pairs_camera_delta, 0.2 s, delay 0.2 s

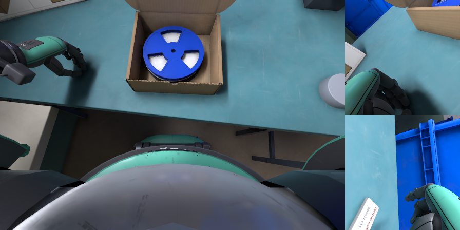R 399 -499 407, 46 -15 87, -58 -80 17, 72, tips 15 -12 123, 15 105 124, 6 44 74, -10 40 66, -21 39 59. L -283 -136 397, 6 21 98, -34 92 -18, 7, tips 16 -38 121, 20 -59 123, 4 -62 123, -13 -68 121, -27 -70 109. Base. Head 0 63. Camera 365, 0 -23 -97

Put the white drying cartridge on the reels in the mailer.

R: position x=-4 y=-1 z=+3 rotation rx=-1.9 ry=+0.5 rz=+0.3 grip=+1 thumb thumb_x=+0 thumb_y=+0 thumb_z=+0 index index_x=+0 index_y=+1 index_z=+0 middle middle_x=+0 middle_y=+0 middle_z=+0 ring ring_x=+1 ring_y=+0 ring_z=+0 little little_x=+0 little_y=+0 little_z=+0 | L: position x=-2 y=+3 z=+13 rotation rx=-0.7 ry=+0.0 rz=-0.1 grip=+17 thumb thumb_x=+0 thumb_y=+10 thumb_z=+3 index index_x=+0 index_y=-8 index_z=+3 middle middle_x=+0 middle_y=-4 middle_z=+2 ring ring_x=+0 ring_y=+1 ring_z=+1 little little_x=+0 little_y=+0 little_z=+0 | base forward=+0 left=+0 turn_left=+0.0
